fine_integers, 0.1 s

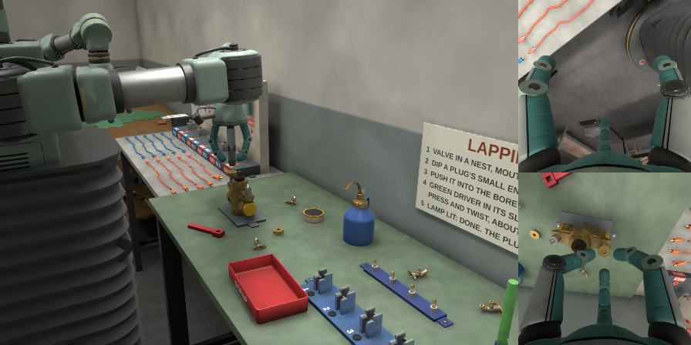R 498 45 141, 0 0 -100, 33 94 0, 32, tips 0 -24 147, 21 12 146, -21 12 146. L 248 409 221, 0 0 -100, 0 -100 0, 142, tips 0 82 147, 71 -41 147, -71 -41 147. Base. Camera 104 -958 468, 40 86 -32, 90 -43 -3
49750,4532,14142,-5301,-30960,32,3230,0,-2433,14680,2092,1158,14626,-2117,1177,14643,24818,40906,22148,31403,1,-28,14210,0,8201,14657,7111,-4100,14653,-7109,-4103,14653,0,0,0

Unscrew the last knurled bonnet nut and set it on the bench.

49717,4546,13911,-5324,-31010,60,3200,0,-2480,14701,2062,1152,14635,-2133,1158,14666,24794,40949,22125,31406,4,-40,14210,0,8202,14656,7112,-4100,14652,-7109,-4103,14653,0,5,3
